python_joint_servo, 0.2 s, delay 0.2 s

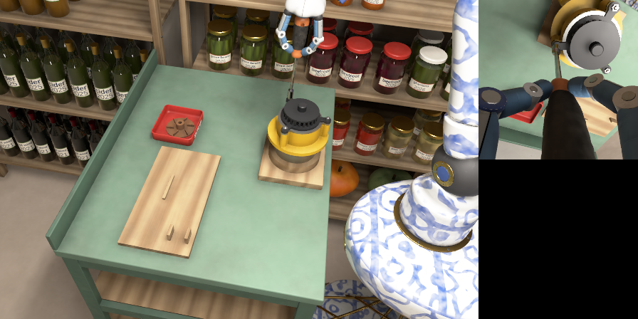R joints 56 17 16 88 -2 76 -126, 394 -299 319, 2 5 -100, 7 100 5, 18, tips 0 -14 145, 17 9 145, -16 9 145. Torso joints 586. Base. Camera 386 595 879, 10 -67 -73, -98 -18 3
arm.servo_j([0.982, 0.299, 0.287, 1.544, -0.036, 1.324, -2.197])
arm.gripper.move(0.018)
arm.move_thumb(0.000, -0.014, 0.145)
arm.move_index(0.017, 0.009, 0.145)
arm.move_middle(-0.016, 0.009, 0.145)
torso.move(0.586)
base.move(0.000, 0.000, 0.000)

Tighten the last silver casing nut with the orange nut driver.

arm.servo_j([0.877, 0.242, 0.142, 1.617, 0.019, 1.245, -1.268])
arm.gripper.move(0.004)
arm.move_thumb(0.001, -0.008, 0.143)
arm.move_index(-0.010, 0.004, 0.130)
arm.move_middle(0.011, 0.002, 0.130)
